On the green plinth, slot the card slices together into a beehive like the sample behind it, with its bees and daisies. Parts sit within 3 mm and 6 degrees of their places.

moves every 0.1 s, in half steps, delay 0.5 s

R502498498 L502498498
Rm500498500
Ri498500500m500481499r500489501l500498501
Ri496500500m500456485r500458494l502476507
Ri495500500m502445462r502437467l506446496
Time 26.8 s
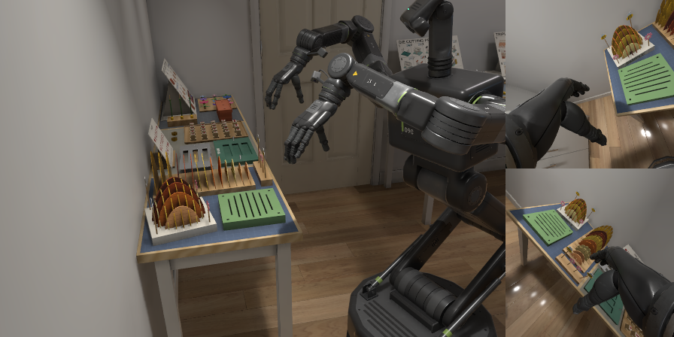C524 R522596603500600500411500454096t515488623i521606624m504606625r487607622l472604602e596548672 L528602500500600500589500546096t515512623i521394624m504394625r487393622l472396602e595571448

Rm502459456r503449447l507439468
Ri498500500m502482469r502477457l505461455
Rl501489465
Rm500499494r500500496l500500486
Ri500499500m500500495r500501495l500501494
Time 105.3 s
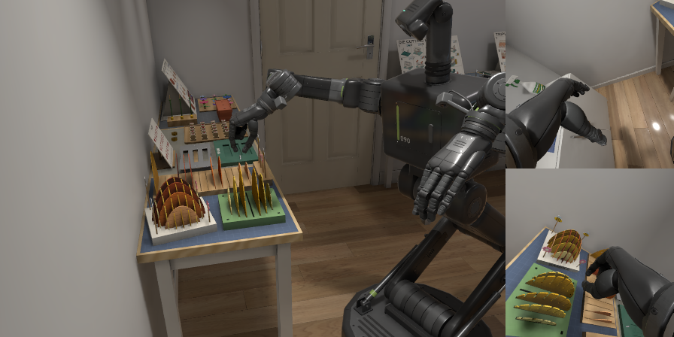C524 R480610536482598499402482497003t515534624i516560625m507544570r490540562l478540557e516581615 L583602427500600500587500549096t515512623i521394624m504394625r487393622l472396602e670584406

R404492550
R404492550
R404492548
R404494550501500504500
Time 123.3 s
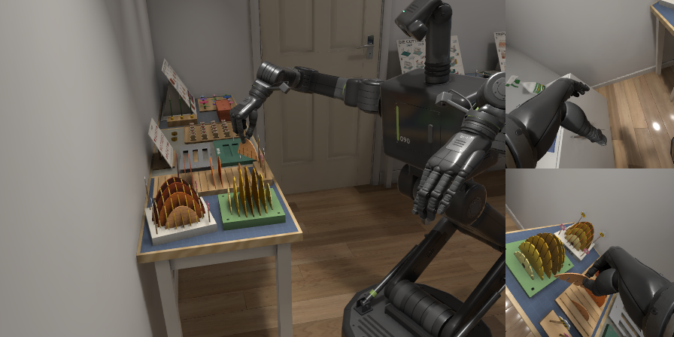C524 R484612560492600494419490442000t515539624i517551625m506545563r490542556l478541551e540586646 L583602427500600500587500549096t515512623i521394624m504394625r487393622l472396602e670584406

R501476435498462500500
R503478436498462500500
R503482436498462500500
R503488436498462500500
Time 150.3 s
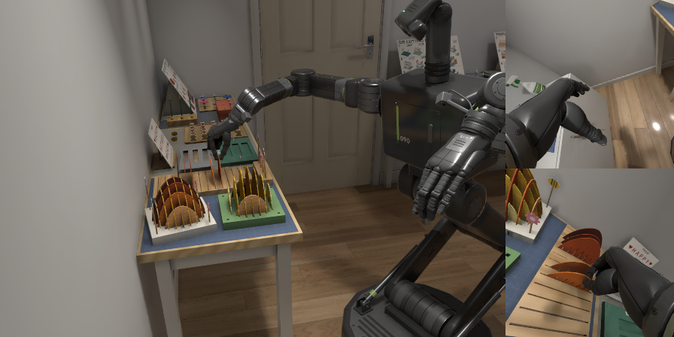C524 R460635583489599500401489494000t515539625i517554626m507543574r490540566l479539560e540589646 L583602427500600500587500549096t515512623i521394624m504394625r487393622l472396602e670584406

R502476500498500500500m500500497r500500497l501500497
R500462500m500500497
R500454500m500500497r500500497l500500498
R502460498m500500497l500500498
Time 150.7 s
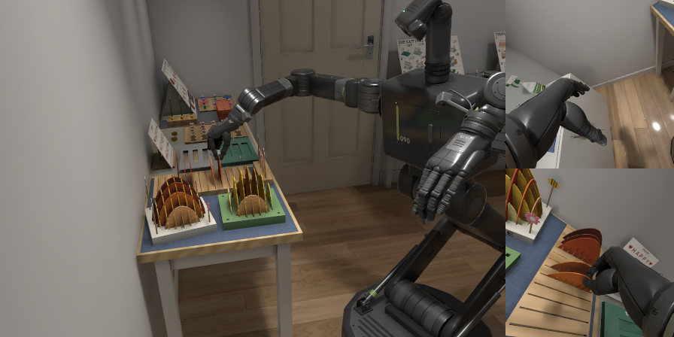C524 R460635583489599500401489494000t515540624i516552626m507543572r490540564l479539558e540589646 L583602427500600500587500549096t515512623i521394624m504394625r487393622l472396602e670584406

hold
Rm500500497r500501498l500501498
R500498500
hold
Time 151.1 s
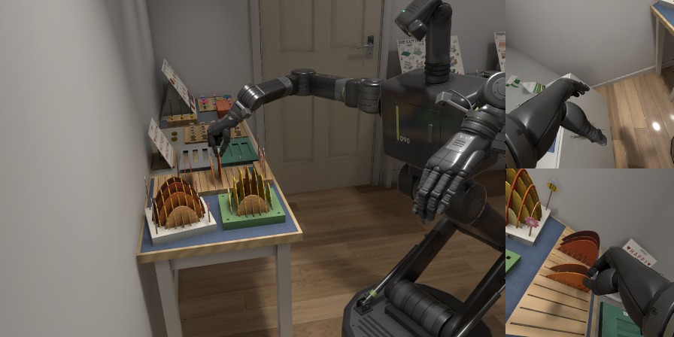C524 R460631583490599499401490494000t515540624i516552626m507544568r490540561l479540555e541588647 L583602427500600500587500549096t515512623i521394624m504394625r487393622l472396602e670584406

R504490489500492500500t502513495m500501499r500501498l500501499
R513478472500482500500
R520466455500472500500
R521460447500464500500r499502499l500501499
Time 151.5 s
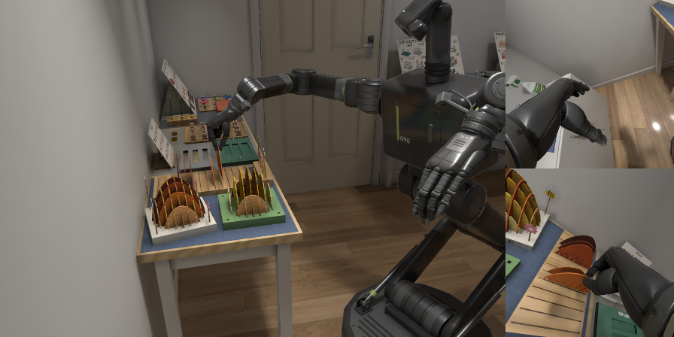C524 R460626583490599499401490494000t515540624i516552626m507544564r490540558l479540553e540588646 L583602427500600500587500549096t515512623i521394624m504394625r487393622l472396602e670584406

R522456443500462500500
R522454443500462500500
R523456441500460500500
R522458443498462500500e479486482
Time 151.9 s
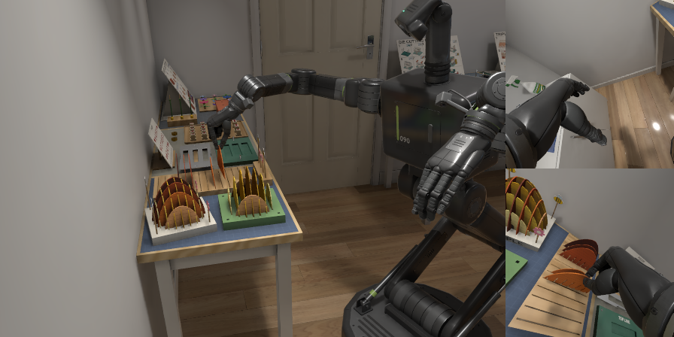C524 R462624580490599498402490486000t515540624i516552626m507544563r490542556l478541552e540588646 L583602427500600500587500549096t515512623i521394624m504394625r487393622l472396602e670584406

R522454443498462500500e479482480
R522454443500462500500
R524456441500460500500
R524458443500462500500
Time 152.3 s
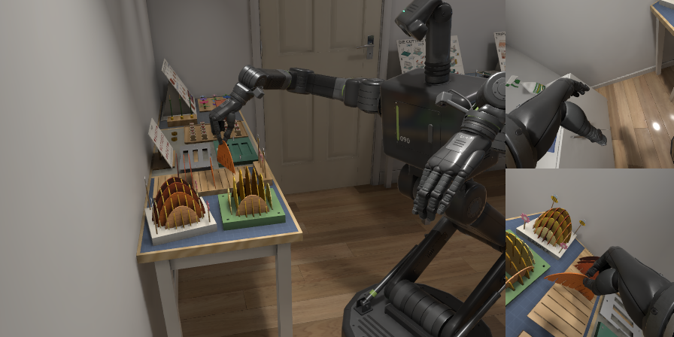C524 R466615568491599496409490459000t515540624i516552626m507545563r490543556l478542551e537587644 L583602427500600500587500549096t515512623i521394624m504394625r487393622l472396602e670584406

R522456443498462500500
R522456443500462500500
R522456445500462500500
R522456443500460500500
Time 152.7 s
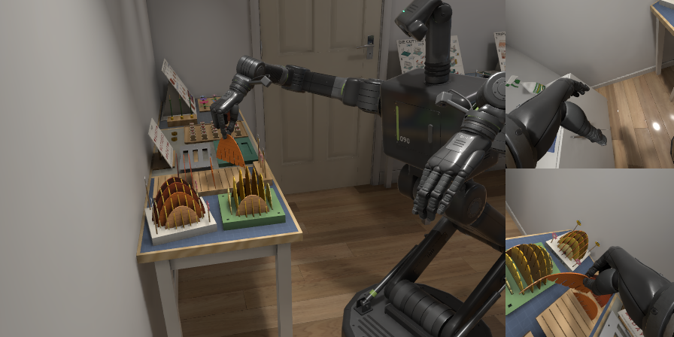C524 R471606555492599493424490436000t515540624i516552626m507545563r490543556l478542551e533584639 L583602427500600500587500549096t515512623i521394624m504394625r487393622l472396602e670584406

R522460443498462498500e471478454
R522464443498462498500
R522468443500462500500
R522474443500462500500
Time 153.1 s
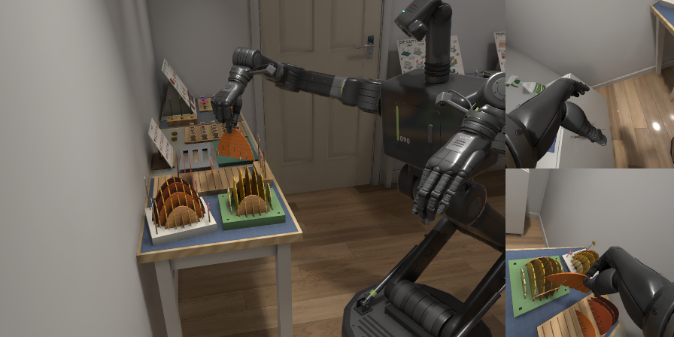C524 R476597543495599491445490417000t515540624i516552626m507545563r490543556l478542551e527581632 L583602427500600500587500549096t515512623i521394624m504394625r487393622l472396602e670584406

R524490445500462500500
R521508447498464500500
R517534458500472500500
R512558476500482500500e492522488
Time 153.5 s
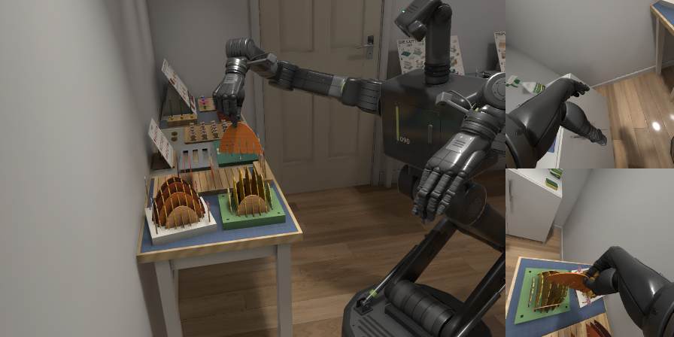C524 R480589531498599490470490405000t515540624i516552626m507545563r490543556l478542551e521577623 L583602427500600500587500549096t515512623i521394624m504394625r487393622l472396602e670584406

R506568491e499522506
R504562499498496500500
R502542502
R502520502
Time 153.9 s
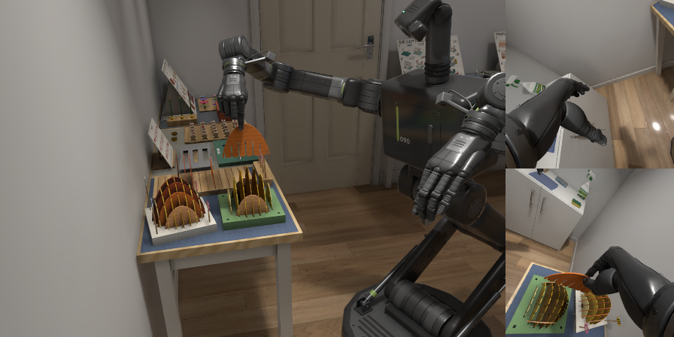C524 R485589519501599490496490401000t515540624i516552626m507545563r490543556l478542551e515576611 L583602427500600500587500549096t515512623i521394624m504394625r487393622l472396602e670584406

hold
hold
hold
hold
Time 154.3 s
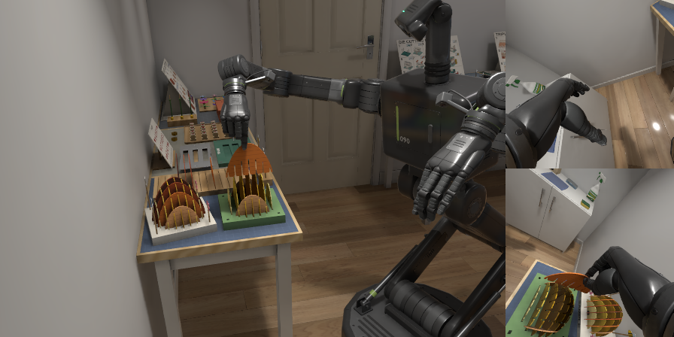C524 R486602517502599490502490401000t515540624i516552626m507545563r490543556l478542551e515580611 L583602427500600500587500549096t515512623i521394624m504394625r487393622l472396602e670584406

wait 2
R502500502
R500504502498500500500
R500516502
R502528502
R502534502
R502534502
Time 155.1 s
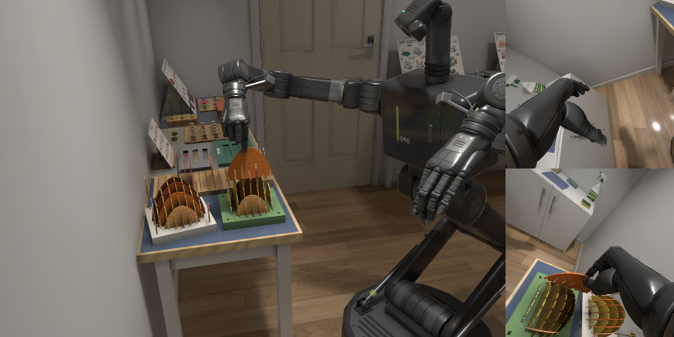C524 R486604517502599490502490401000t515540624i516552626m507545563r490543556l478542551e515582612 L583602427500600500587500549096t515512623i521394624m504394625r487393622l472396602e670584406

R502534502
R502532502
R502522500
R502512500
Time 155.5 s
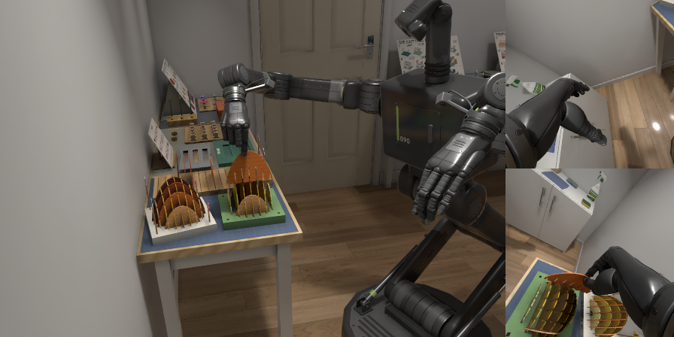C524 R486607517502599489502489401000t515540624i516552626m507545563r490543556l478542551e515584612 L583602427500600500587500549096t515512623i521394624m504394625r487393622l472396602e670584406

hold
R504500503
hold
hold
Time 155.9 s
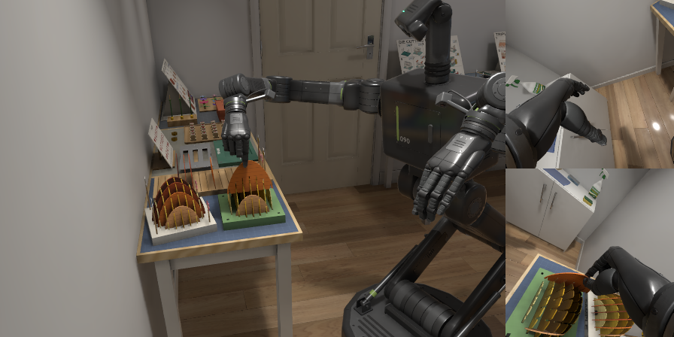C524 R486615517502599489502489401000t515540624i516552626m507545563r490543556l478542551e515587614 L583602427500600500587500549096t515512623i521394624m504394625r487393622l472396602e670584406

hold
hold
hold
R502500500
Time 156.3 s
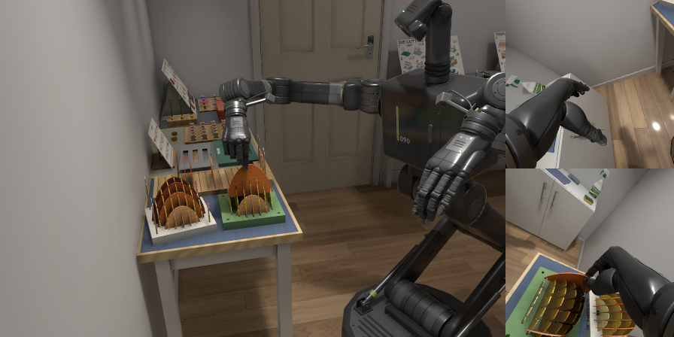C524 R486617517502599489502489401000t515540624i516552626m507545563r490543556l478542551e515588614 L583602427500600500587500549096t515512623i521394624m504394625r487393622l472396602e670584406

R502502500
R502506500
R502508502
R502510502
R502512502
R502518500508496501500
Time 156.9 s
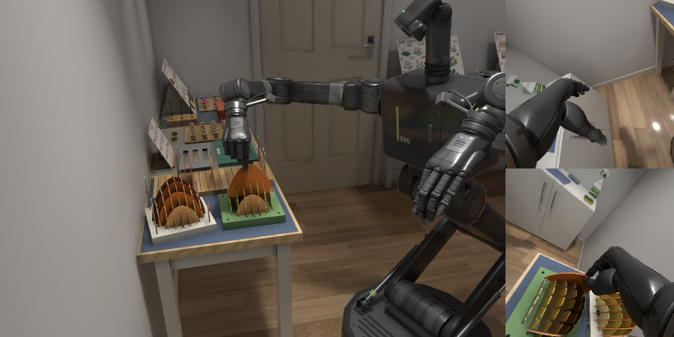C524 R486617517502599489502489401000t515540624i516552626m507545563r490543556l478542551e515588614 L583602427500600500587500549096t515512623i521394624m504394625r487393622l472396602e670584406

R502522498519490505500e490488476
R503524494529486507500
R503526494533484508500
R503526494535484508500
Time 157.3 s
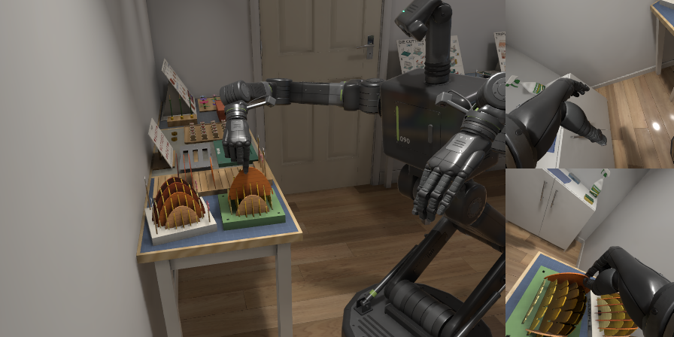C524 R486619517502599489502489401000t515540624i516552626m507545563r490543556l478542551e516589614 L583602427500600500587500549096t515512623i521394624m504394625r487393622l472396602e670584406

R503524496533484510500
R504518499523488508500
R502512500513494506500
hold
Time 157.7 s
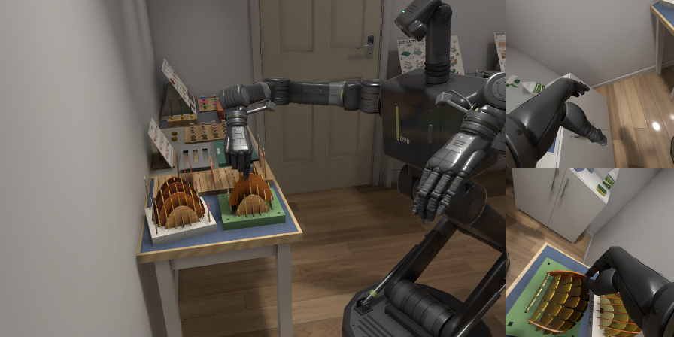C524 R486625517499600504510504401000t515540624i516552626m507545563r490543556l478542551e514587609 L583602427500600500587500549096t515512623i521394624m504394625r487393622l472396602e670584406

hold
hold
hold
hold
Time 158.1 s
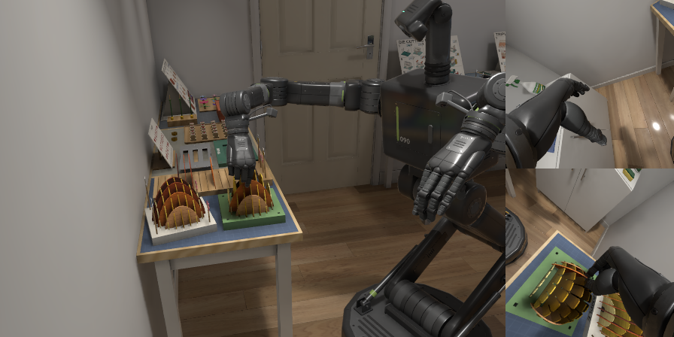C524 R486630517492597523518524405000t516540624i516552626m507545563r490543556l478542551e511585600 L583602427500600500587500549096t515512623i521394624m504394625r487393622l472396602e670584406

hold
R501498504
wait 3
Rt500507498i501493498
R502496502t500501500i500499500
R502494502t500499500i500501500
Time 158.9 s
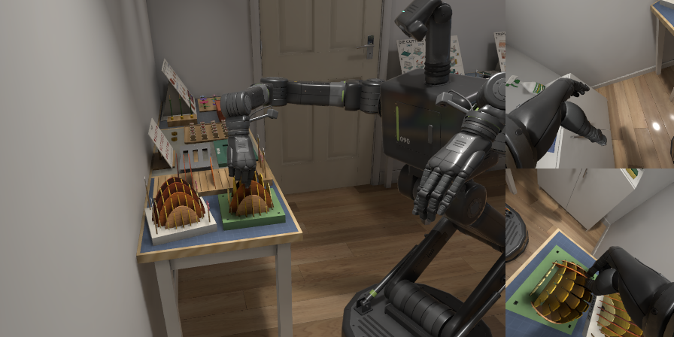C524 R486630517491597524518525405000t516539624i516552626m507545563r490543556l478542551e511585599 L583602427500600500587500549096t515512623i521394624m504394625r487393622l472396602e670584406

R500492502t500499500i500502500
R500488502t500498500i499503500
R502478502t500498500i499506501
R502454502t500495499i498514500m500499504r500498504l501498502
R502430502i498515499m500498507r500499504l500499502e501466492
R496418511498508500500t500498500i499510499m500499508r500498507l500499504e504462501
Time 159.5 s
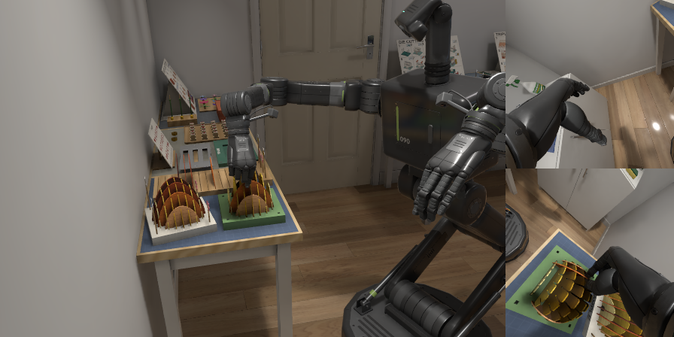C524 R486629517491597524518525405000t515537625i516552626m507545563r490543556l478542551e511585599 L583602427500600500587500549096t515512623i521394624m504394625r487393622l472396602e670584406

R490422525496518501500t500501500i500500499r500500504l500499503e507466516
R483446540495526503500i501495500m499501504r500500504l501498504
R480466547493532505500m499500502r500500502l501498503
R477486553493536505500m500500502r500500502l501499504
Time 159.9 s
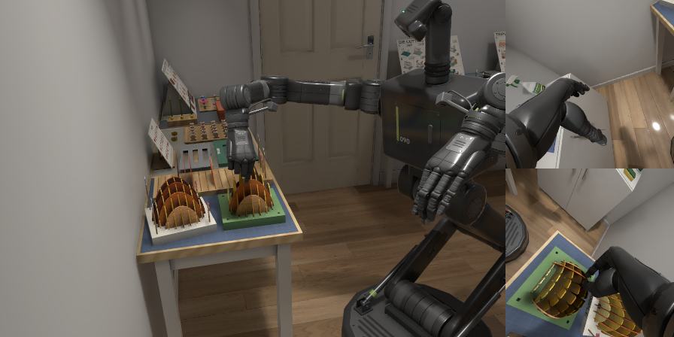C524 R486623517491597524518525405003t515534624i515559627m507544565r490542558l478541552e511583599 L583602427500600500587500549096t515512623i521394624m504394625r487393622l472396602e670584406

R475492552491538505500r500500502l500500502
R477498551491538505500
R477500553493538505500r500499501l500500501
R477502551493536505500
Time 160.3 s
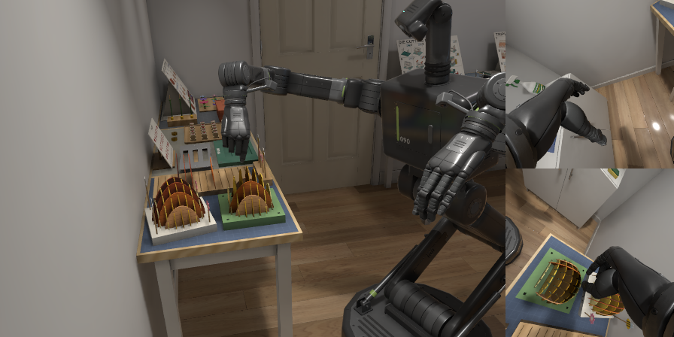C524 R483610522493597523505523403004t515533624i516562625m506543572r490541563l478539556e512576602 L583602427500600500587500549096t515512623i521394624m504394625r487393622l472396602e670584406

R477502551493536505500
R477502553493536505500e525502545
R479502551493536505500
R479502551491538506500
